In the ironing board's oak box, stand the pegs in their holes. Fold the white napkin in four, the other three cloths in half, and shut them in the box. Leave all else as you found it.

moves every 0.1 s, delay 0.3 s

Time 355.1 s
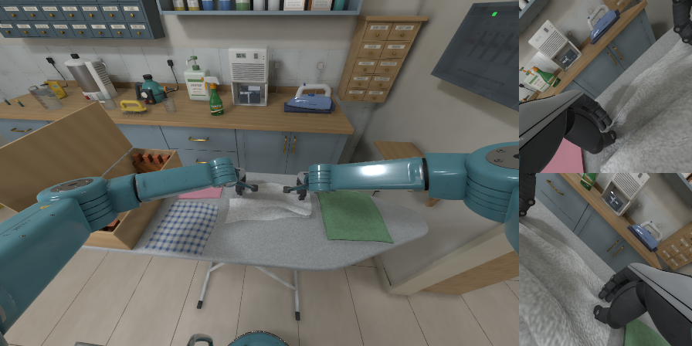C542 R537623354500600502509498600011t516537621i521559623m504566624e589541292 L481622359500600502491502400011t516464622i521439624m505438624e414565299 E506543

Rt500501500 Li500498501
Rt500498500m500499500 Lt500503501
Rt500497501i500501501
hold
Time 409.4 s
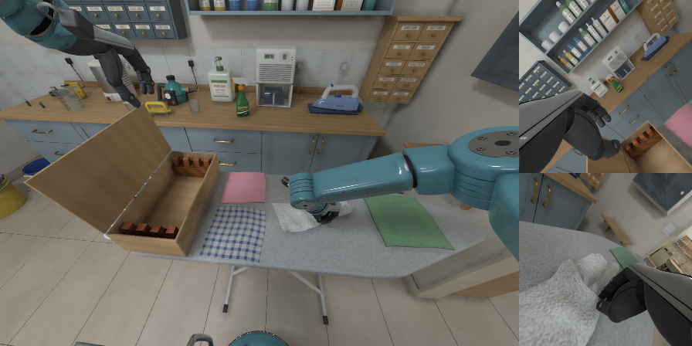C542 R549619326501600501595499532000t515543622i520556624m504550622e582537295 L435529346502598520491520402036t515479624i521428626m504428625e380528280 E506543

R499488504500503500500
R499488504499503501500
R499488504499503501500
R500489503500503500500i499483493m500499500
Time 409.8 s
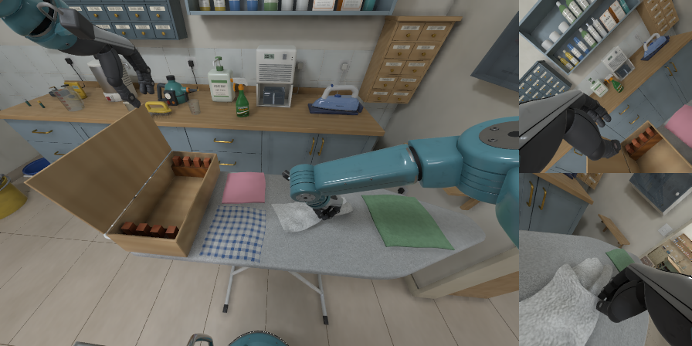C542 R548614328501600500596499529000t515543622i520556625m505550622e582533295 L435529346502598520491520402036t515479624i521428626m504428625e380528280 E506543

R499489503500503500500
R499490503500503500500t503520491i500483493
R500492503m500499499
R500495502500501500500
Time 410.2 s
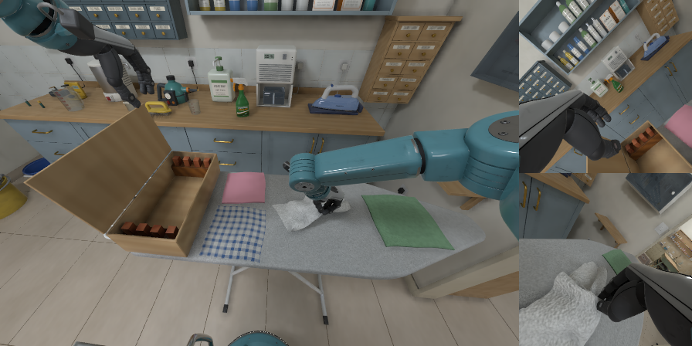C542 R548609329500600500597500525000t514543622i519556625m505549622e582531294 L435529346502598520491520402036t515479624i521428626m504428625e380528280 E506543

hold
Rm500498500
hold
hold
